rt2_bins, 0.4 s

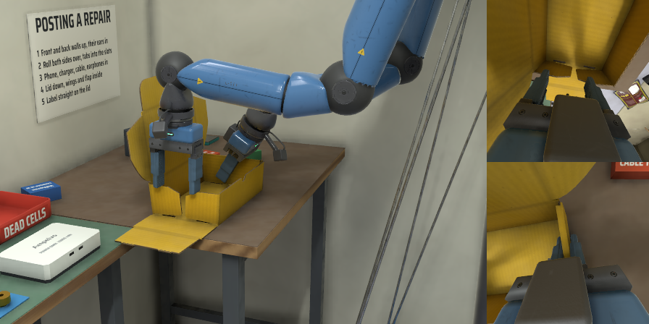R 505 36 30, 53 -5 -85, -5 -100 3, 13. L 514 264 78, 3 0 -100, -100 6 -3, 71. Base. Camera -39 1342 492, 34 -89 -29, -93 -36 0

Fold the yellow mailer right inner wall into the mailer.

0 128 127 129 121 128 129 255 128 128 128 128 128 128 58 128 128 128
